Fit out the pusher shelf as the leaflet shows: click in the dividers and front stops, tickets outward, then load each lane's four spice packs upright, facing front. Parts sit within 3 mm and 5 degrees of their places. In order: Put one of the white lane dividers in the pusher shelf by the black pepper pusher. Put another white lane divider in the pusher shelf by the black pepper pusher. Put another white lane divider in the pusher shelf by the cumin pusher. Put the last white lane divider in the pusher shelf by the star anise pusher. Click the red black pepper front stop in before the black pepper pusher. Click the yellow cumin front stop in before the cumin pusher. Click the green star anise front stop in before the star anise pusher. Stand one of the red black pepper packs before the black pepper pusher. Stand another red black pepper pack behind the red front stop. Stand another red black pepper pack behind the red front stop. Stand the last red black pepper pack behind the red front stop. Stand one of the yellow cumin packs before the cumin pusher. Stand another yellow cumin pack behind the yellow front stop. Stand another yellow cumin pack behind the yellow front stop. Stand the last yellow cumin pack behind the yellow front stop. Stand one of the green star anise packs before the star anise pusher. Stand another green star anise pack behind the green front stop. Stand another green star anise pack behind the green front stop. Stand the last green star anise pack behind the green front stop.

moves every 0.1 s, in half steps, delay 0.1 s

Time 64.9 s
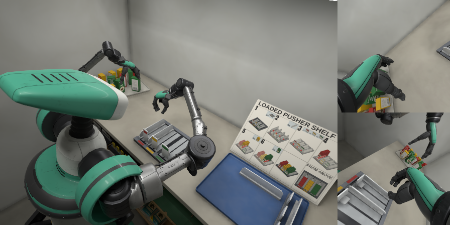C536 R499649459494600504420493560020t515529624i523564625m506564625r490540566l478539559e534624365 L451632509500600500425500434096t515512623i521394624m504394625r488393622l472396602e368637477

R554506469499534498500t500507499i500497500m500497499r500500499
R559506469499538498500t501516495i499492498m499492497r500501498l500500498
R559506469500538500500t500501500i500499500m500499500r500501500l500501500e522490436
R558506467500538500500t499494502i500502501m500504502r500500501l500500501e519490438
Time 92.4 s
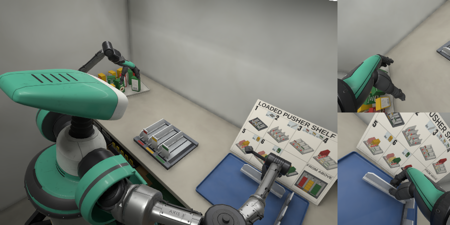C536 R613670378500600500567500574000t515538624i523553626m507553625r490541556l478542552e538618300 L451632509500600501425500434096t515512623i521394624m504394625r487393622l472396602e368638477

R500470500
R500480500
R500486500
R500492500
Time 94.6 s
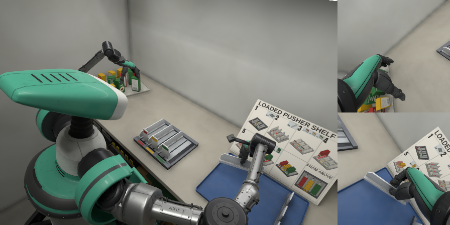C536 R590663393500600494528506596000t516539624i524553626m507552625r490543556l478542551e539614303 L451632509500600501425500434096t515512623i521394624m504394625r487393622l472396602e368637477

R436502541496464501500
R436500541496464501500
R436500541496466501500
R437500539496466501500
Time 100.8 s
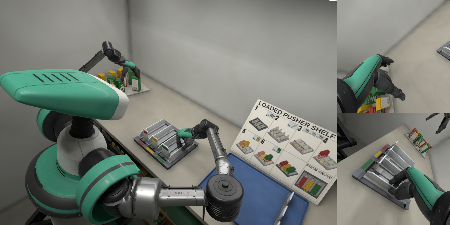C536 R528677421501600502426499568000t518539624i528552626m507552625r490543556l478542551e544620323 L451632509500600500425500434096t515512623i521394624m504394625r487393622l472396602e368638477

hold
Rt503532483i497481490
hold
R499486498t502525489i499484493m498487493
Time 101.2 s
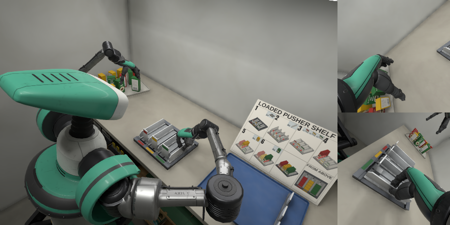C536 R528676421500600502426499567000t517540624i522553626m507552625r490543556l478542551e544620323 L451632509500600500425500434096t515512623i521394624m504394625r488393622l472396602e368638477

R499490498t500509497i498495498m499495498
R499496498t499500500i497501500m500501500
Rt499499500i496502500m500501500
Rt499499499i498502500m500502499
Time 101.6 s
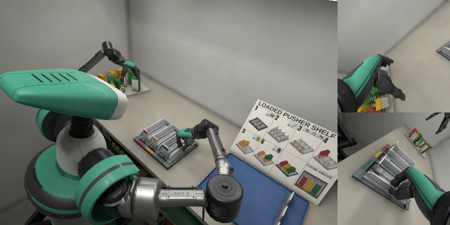C536 R528677421501600503426499567001t517538625i522554626m507553626r490543556l478542551e544620323 L451632509500600501425500434096t515512623i521394624m504394625r487393622l472396602e368637477

R499490498t500498499i499502500m500502499
R499478498t500495500i499506500m500507500r500499501l500499501
R500464500t499491500i501509500m500510500r500497503l500498504e498482497
R500450500t499494500m500508500r500498506l500499503e497476502
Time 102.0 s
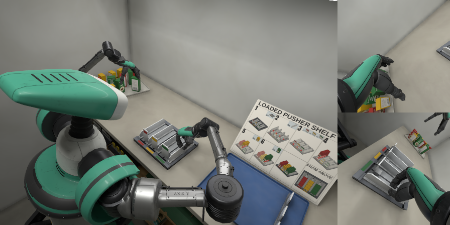C536 R528673420501600503426499567009t516534624i520558626m507558625r490542556l478541552e544619323 L451632509500600500425500434096t515512623i521394624m504394625r487393622l472396602e368637477

R500438500t499497500r500499504l501499506e497478502
R500432500i502501499r500500503e496474501
R500430500r500500502l501499504
R500432500i502500500r500500502l500500502
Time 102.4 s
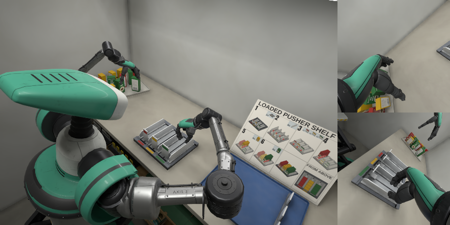C536 R528660420501600503426499567019t515530624i522564625m507564625r490540562l479539558e543614322 L451632509500600501425500434096t515512623i521394624m504394625r488393622l472396602e368637477

R500444500r500500502
R500458500r500500502l500500501
R500478500r500500502
R500492500r500500502
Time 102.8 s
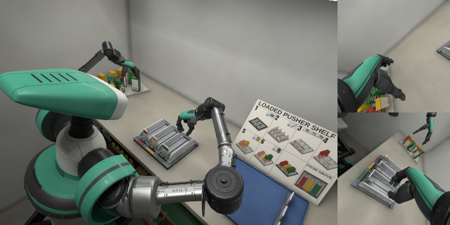C536 R528649420501600503426499568020t515530624i524564626m507564625r490540564l479539559e542610323 L451632509500600501425500434096t515512623i521394624m504394625r487393622l472396602e368637477

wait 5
R499500498
hold
hold
R500500500
hold
B499498503
B497492511
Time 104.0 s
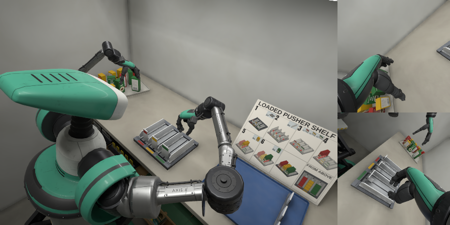C536 R528649420501600502426499567020t515530624i524564626m507564625r490540566l479539560e542610323 L451632509500600501425500434096t515512623i521394624m504394625r488393622l472396602e368637477

B494483522
B490474533
B487466543
B486459552
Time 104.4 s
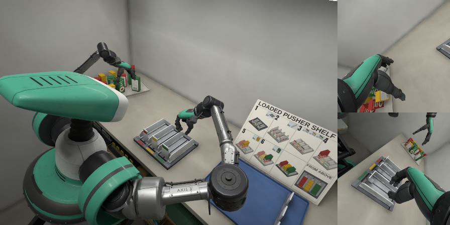C536 R526649421500600502422499563020t515530624i524564626m507564625r490540566l479539560e546610324 L444633504500600500429500430096t515512623i521394624m504394625r487393622l472396602e364637467

B485454558
B483451562
B483449565
B483449565
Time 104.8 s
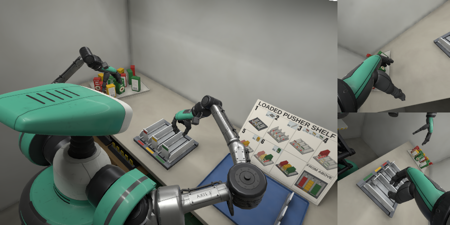C536 R523649418500600502413499549020t515530624i524564626m507564625r490540566l479539560e559610327 L427632487500600500442500419096t515512623i521394624m504394625r488393622l472396602e354637437

B483451563
B484454558
B486459551
B488466543
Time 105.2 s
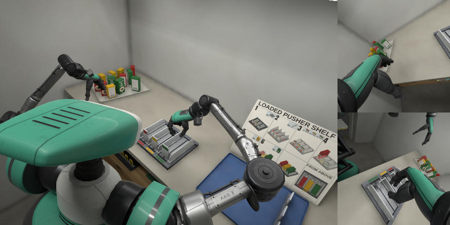C536 R519648415500600503405499531020t515530624i524564626m507564625r490540566l479539560e572610332 L412632464500600501458501409096t515512623i521394624m504394625r487393622l472396602e350637402

B491474534
B494483522
B497492510
hold
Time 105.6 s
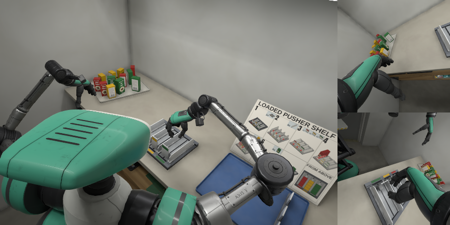C536 R518648413499600503402499521020t515530624i524564626m507564625r490540566l479539560e578610337 L407632451500600501468501405096t515512623i521394624m504394625r487393622l472396602e351637383

hold
hold
hold
R528502497500504500500t500498500i500501500m499501500
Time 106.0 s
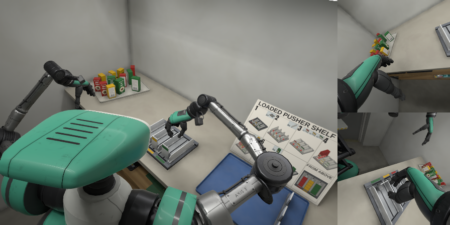C536 R517649414499600502402499521020t515530624i524564626m507564625r490540566l479539560e579610337 L406632451500600500468500405096t515512623i521394624m504394625r487393622l472396602e351637382

R555506494500508500500t500497500i500502500m499502500
R580510490500510500500
R596512488498512501500i500502500e520512457
R602514483497512500500
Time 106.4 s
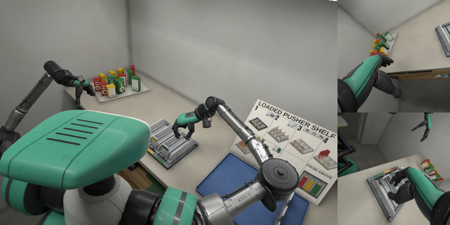C536 R528650413499600503403499526024t515527624i524566626m506566625r490540566l479539560e582613332 L406632451500600500468500405096t515512623i521394624m504394625r487393622l472396602e351637382

R603512481499512498500
R600514477499512498500
R601512475497512500500
R600512470497512500500e510510460
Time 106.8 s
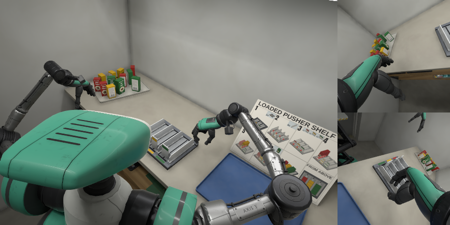C536 R550653409499600502406499535025t515527624i524567626m506566625r490540566l479539560e585616322 L406632451500600500468500405096t515512623i521394624m504394625r487393622l472396602e351637382

R599512469500514500500e508504461
R596512465500512500500
R597512463499512498500
R596514461499512498500
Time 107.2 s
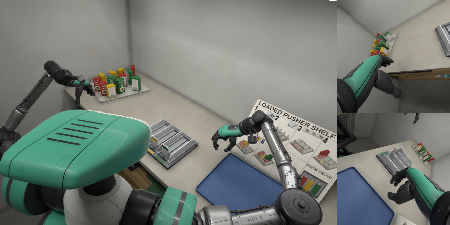C536 R572656402499600501410498543025t515527624i524567626m506566625r490540566l479539560e587619313 L406632451500600500468500405096t515512623i521394624m504394625r488393622l472396602e351637382

R593512458499512498500
R592512453497512500500
R591512452497512500500
R589514449499512498500
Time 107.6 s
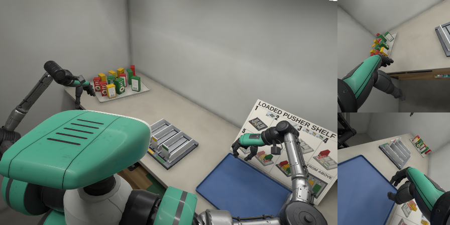C536 R592659393499600500414499551025t515527624i524567626m506566625r490540566l479539560e588622306 L406632451500600500468500405096t515512623i521394624m504394625r488393622l472396602e351637382

R588514447499512498500
R587512443497512500500
R586512441497512500500e501498492
R583512438499512498500e500496493
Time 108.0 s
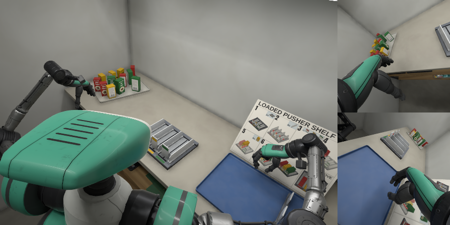C536 R612662381499600499419499559025t515527624i524567626m506566625r490540566l479539560e588623303 L406632451500600500468500405096t515512623i521394624m504394625r488393622l472396602e351637382

R578512437500510500500
R569514441498510501500
R558512451499508498500
R541512464499506498500
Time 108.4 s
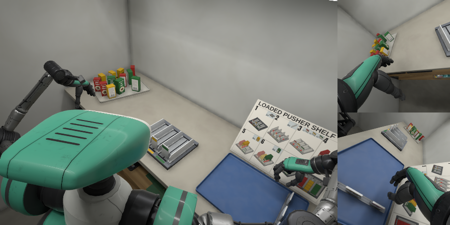C536 R629665367497600499425499566025t515527624i524567626m506566625r490540566l479539560e588623302 L406632451500600501468500405096t515512623i521394624m504394625r487393622l472396602e351637382

R526512475499504498500
R516510485499502498500
R508506491
R503504498
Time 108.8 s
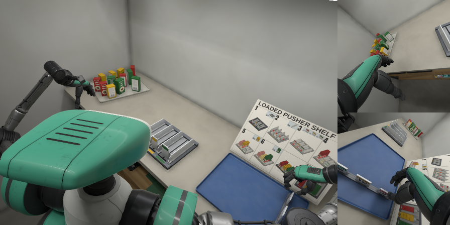C536 R635667361498600499427499568025t515527624i524567626m506566625r490540566l479539560e588624304 L406632451500600501468500405096t515512623i521394624m504394625r487393622l472396602e351637382

R502502499
hold
hold
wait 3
R501498502
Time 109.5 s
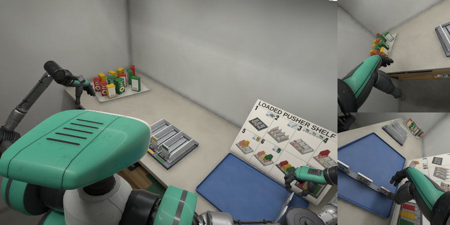C536 R636668361498600498427500568025t515527624i524567626m506566625r490540566l479539560e588624304 L406632451500600500468500405096t515512623i521394624m504394625r487393622l472396602e351637382

hold
hold
hold
R497506492
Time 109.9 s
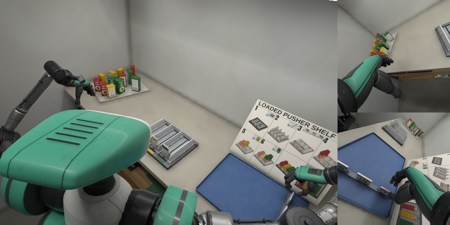C536 R636668361498600498427500568025t515527624i524567626m506566625r490540566l479539560e588624305 L406632451500600500468500405096t515512623i521394624m504394625r487393622l472396602e351637382

R496516485
R499526488
R499532496498500501500
R498530501
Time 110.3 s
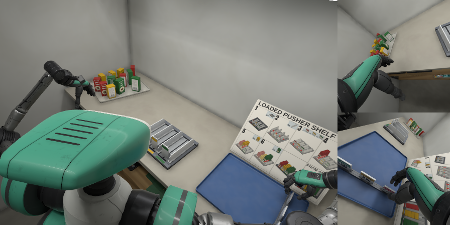C536 R636672359498600498427500568025t515527624i524567626m506566625r490540566l479539560e588625302 L406632451500600501468500405096t515512623i521394624m504394625r488393622l472396602e351637382

R500522500
R500512500
R499506498
hold
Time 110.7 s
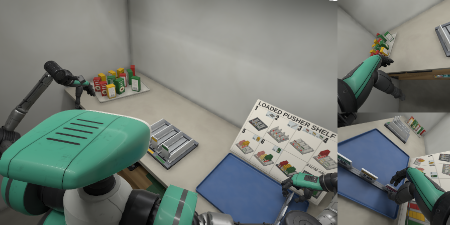C536 R636676359498600497427500568025t515527624i524567626m506566625r490540566l479539560e588626302 L406632451500600500468500405096t515512623i521394624m504394625r488393622l472396602e351637382

R500502500
hold
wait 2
Rt500505500i500494500m500495500
hold
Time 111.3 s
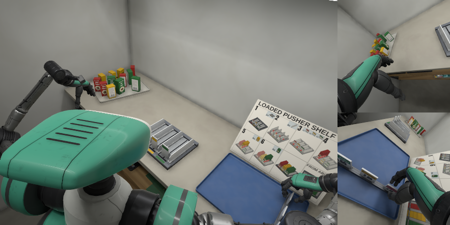C536 R636677359498600497427500568025t515527624i524567626m506566625r490540566l479539560e588626302 L406632451500600500468500405096t515512623i521394624m504394625r487393622l472396602e351637382

Rt500505500i500494500
Rt500504500i500493500m500495500
Rt500504500i500494500m500495500
Rt500504500i500493499m500495500
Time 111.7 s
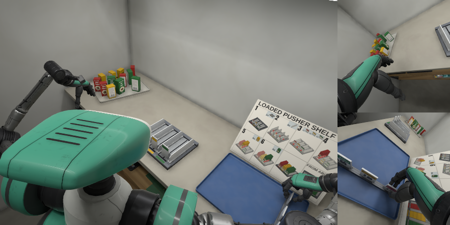C536 R636677359498600498427500568013t515532624i524560626m506561625r490540566l479539560e588626302 L406632451500600500468500405096t515512623i521394624m504394625r487393622l472396602e351637382

Rt500504500i500493499m500495500
Rt500504500m500495500
Rt499500500i500499500m500495500
Rt500503499i499498499m500499499
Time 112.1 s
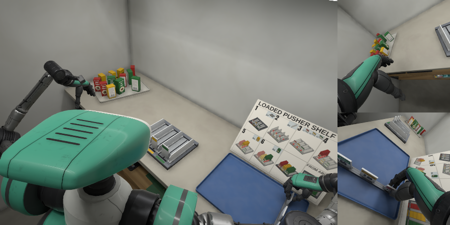C536 R636677359498600498427500568003t515536625i524553626m506554626r490540566l479539560e588626302 L406632451500600500468500405096t515512623i521394624m504394625r488393622l472396602e351637382

Rt501508497i498496498m500498498r500500499l500500498
Rt501514495i498494498m500497497r500500497
Rm500496498l501500497
Ri499493498m500495498r500500497
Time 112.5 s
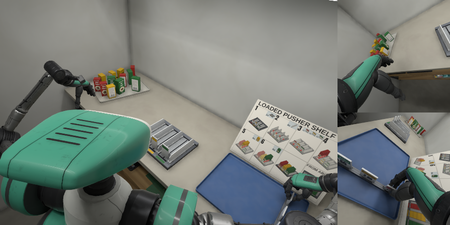C536 R636677359498600498427500568001t515537624i524553625m506554625r490540565l479539558e588626302 L406632451500600500468500405096t515512623i521394624m504394625r487393622l472396602e351637382

Rr500500497l501501497
Ri498493497
Rr500500497l500500498
Rr500500497l500500498
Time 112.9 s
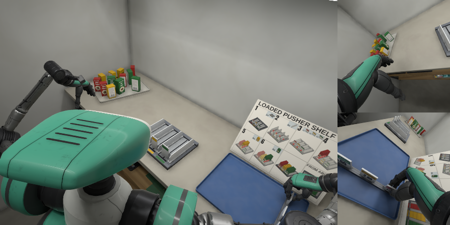C536 R636677359498600498427500568001t515537624i524552626m506553625r491540561l479540555e588626302 L406632451500600500468500405096t515512623i521394624m504394625r487393622l472396602e351637382

hold
Rr499501498l500501498
R500496500
R502490499
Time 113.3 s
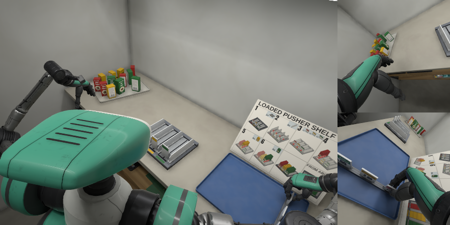C536 R636677359498600498427500568001t515537624i523553625m506553625r490541558l479540553e588626302 L406632451500600500468500405096t515512623i521394624m504394625r488393622l472396602e351637382

R500476500r500501499l500501499
R499460498
R499452498
R500454500r500501499
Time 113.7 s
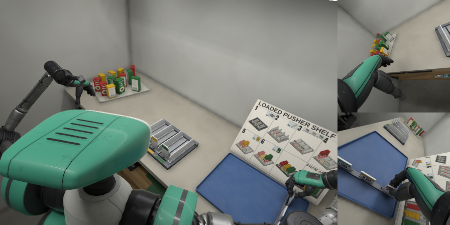C536 R636671359498600498427500568001t515537624i523552625m506554625r490541557l478542552e588625302 L406632451500600500468500405096t515512623i521394624m504394625r487393622l472396602e351637382

R501462502
R500470500
R500478500
R500488500
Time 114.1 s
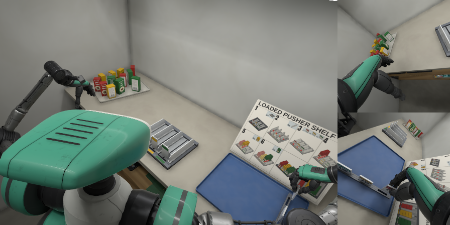C536 R636663359498600498427500568000t515538624i523552625m506554625r490542556l478542551e588623303 L406632451500600500468500405096t515512623i521394624m504394625r487393622l472396602e351637382

R500494500
hold
hold
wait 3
R485496524502506499500
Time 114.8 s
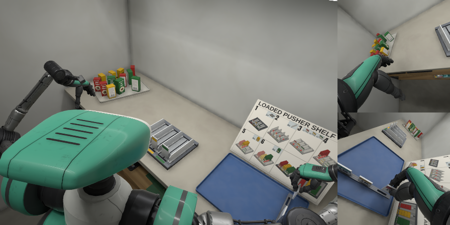C536 R636662359498600498427500568000t515538624i523552625m506554625r490542556l478542551e588623304 L406632451500600500468500405096t515512623i521394624m504394625r487393622l472396602e351637382

R472494549502512499500
R457494570502516499500
R448492584502520499500
R443492587503522500500
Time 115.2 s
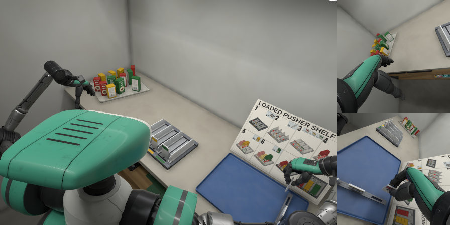C536 R630661368499600498432500573000t515538624i523552625m506554625r490542556l478542551e588623302 L406632451500600500468500405096t515512623i521394624m504394625r487393622l472396602e351637382

R440492587504522499500
R436492585503524498500
R432492583503524498500
R431492581504522499500
